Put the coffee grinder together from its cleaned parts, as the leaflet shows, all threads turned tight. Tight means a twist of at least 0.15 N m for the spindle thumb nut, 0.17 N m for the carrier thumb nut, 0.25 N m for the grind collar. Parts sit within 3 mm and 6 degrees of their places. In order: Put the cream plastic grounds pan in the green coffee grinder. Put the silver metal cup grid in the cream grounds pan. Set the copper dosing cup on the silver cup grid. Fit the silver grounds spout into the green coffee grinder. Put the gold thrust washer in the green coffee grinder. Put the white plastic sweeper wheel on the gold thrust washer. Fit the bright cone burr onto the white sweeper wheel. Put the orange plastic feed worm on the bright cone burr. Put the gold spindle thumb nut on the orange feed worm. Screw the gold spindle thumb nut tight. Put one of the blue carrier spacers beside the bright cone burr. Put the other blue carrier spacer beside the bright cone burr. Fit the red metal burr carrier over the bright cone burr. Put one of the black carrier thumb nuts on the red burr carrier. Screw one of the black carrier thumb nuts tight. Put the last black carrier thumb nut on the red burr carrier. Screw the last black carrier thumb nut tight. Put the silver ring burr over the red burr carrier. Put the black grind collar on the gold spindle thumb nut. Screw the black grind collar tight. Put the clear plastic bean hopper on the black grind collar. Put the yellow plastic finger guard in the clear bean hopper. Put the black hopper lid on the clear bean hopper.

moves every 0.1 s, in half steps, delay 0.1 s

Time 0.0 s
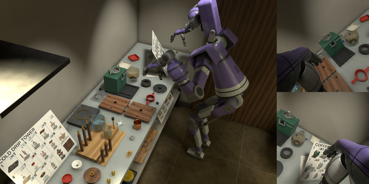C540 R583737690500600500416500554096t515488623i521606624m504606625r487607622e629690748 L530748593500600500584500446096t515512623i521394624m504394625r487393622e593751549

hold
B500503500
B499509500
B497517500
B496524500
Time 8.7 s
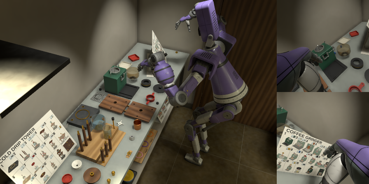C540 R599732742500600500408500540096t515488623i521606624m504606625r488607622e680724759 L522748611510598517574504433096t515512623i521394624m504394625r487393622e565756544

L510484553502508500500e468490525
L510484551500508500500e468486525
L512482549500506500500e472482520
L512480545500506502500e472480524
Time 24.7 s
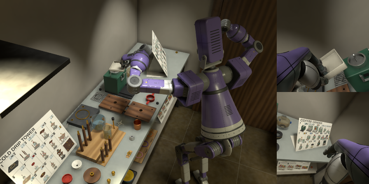C540 R636732673500600500442500581096t515488623i521606624m504606625r488607622e714723646 L482754627475597506594525478000t515460624i523447626m506447625r490457556e498733548

L562568543500506504500
L562576545500508502500
L558582541500508502500e505528542
L549586534502508502500e507530534
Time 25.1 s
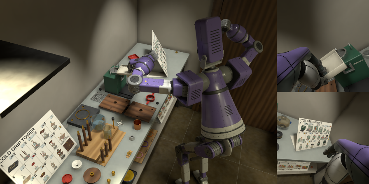C540 R636732673500600500442500581096t515488623i521606624m504606625r487607622e714724646 L497772637473596508592528472000t515460624i523447626m506447625r490457556e499739557

L541596529502508504500e508538529
L526602518502508504500e510542519
L515604509500508502500e506542503
L506604503500508502500e508542499
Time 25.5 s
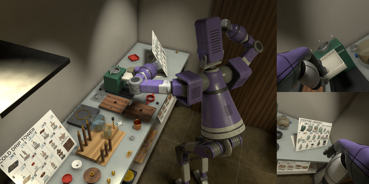C540 R636732673500600500442500581096t515488623i521606624m504606625r488607622e714724646 L502792641472596509590530468000t515460624i523447626m506447625r490457556e501748562

L500602500502506502500e508540497
L496592500502506502500e508536497
L490578505e508530501
L486560505
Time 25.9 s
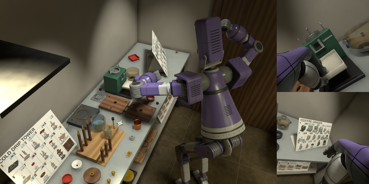C540 R636732673500600500442500581096t515488623i521606624m504606625r487607622e714723646 L501813641471595511588531464000t515460624i523447626m506447625r490457556e503756562

L484542505
L490524503
hold
hold
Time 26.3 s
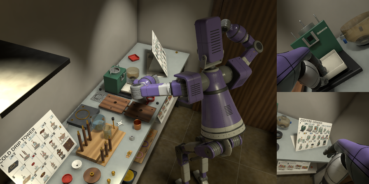C540 R636732673500600500442500581096t515488623i521606624m504606625r487607622e714723646 L498819642471595511588531464000t515460624i523447626m506447625r490457556e504758562

hold
L488502503492502501500
L478506506482504499500
L482510505482504498500
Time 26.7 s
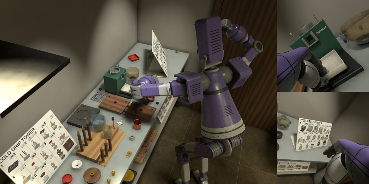C540 R636732673500600500442500581096t515488623i521606624m504606625r488607622e714723646 L496819642471596506588529461000t515460624i523447626m506447625r490457556e504758563

L492510505488502497500
L499508508494500497500
L501504512
L499504512500500502500i498511496m499509496
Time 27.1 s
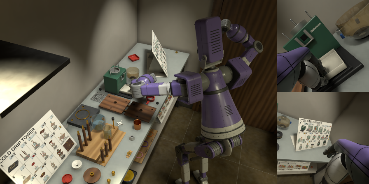C540 R636732673500600500442500581096t515488623i521606624m504606625r488607622e714723646 L495821644473596500588524459000t515460624i523447626m506447625r490457556e505758566

L499504508502500504500
L499502506
hold
hold
L500502502506500501500i498509496m501506497
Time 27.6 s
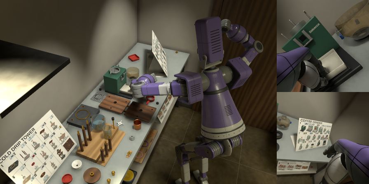C540 R636732672500600500442500581096t515488623i521606624m504606625r488607622e714723646 L495822645472596500588526459000t514461624i523449626m505448625r490457556e505758567

L500504498510500501500
L500506496512500499500
L502506496510500499500t502486495i498507497m499505497
L502506498506500500500t501495499i499503499m499502499
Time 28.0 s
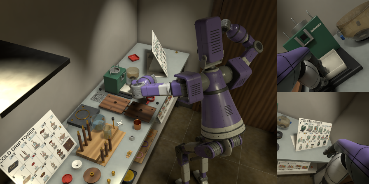C540 R636732673500600500442500581096t515488623i521606624m504606625r487607622e714723646 L495823644472596507588528461000t515461624i524448626m507447625r490457556e505759564

Lt500501500i499500500m499500500
L500504500t500503501i500499500m500499500
Lt500503500
Lt500504500i500499499m500498499
